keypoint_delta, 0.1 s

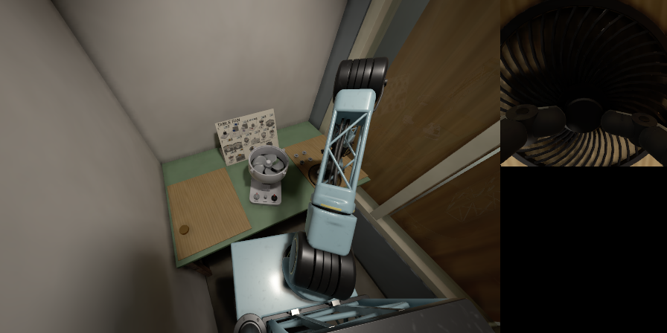R 494 887 636, 5 100 2, 94 -5 35, 31, tips 0 -29 158, 30 108 169, 0 26 160, -30 108 170. Base. Camera 1700, 0 78 62, 100 0 0

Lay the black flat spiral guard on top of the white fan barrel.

R499474500514500505486501495t500508497i500492505m500488495r500492505 B500500500
